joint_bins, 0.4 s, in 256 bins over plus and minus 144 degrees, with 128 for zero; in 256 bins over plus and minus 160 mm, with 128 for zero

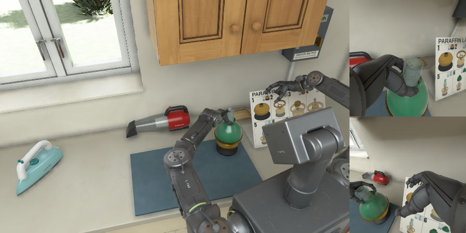R joints 110 78 -107 81 128 -48 16, 571 -413 306, 12 69 -71, 98 -18 -1, 67, tips 12 0 104, 20 79 106, 5 79 105, -8 34 55, -18 33 50. L joints 80 -2 -84 57 75 -36 64, 615 -216 206, -17 -68 -71, -98 21 3, 50, tips 13 -9 105, 20 -72 106, 5 -72 105, -9 -36 47, -18 -35 43. Torso joints 834. Base. Camera -164 398 1030, 71 -30 -63, -43 -90 -5

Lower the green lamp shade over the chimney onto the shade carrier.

128 128 128 128 128 128 128 211 128 128 128 128 128 128 128 128 128 128 128 128 128 128 128 127 130 127 131 124 130 132 113 128 128 128 128 128 128 128 128 128 128 128 128 128 128 128 128 128 128 128
